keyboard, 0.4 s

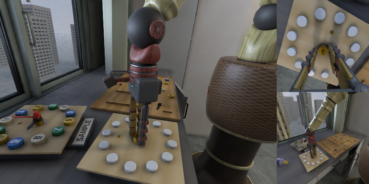R 17 269 324, 0 100 0, -30 0 95, 35. Base. Camera 334, 2 39 92, 100 -5 0

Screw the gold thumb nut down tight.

> x35
